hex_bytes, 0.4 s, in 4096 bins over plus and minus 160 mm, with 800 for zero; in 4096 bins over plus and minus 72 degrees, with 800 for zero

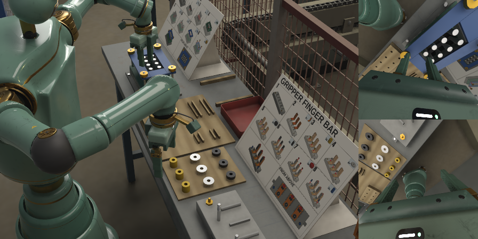R -56 822 907, -1 100 0, -26 -1 -97, 110. L -147 893 1532, 1 100 -1, 56 0 83, 42. Base. Camera 1041, -1 61 79, 100 2 0

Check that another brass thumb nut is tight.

8008008008008008000008F5AD37D58017F339D9EA800800800
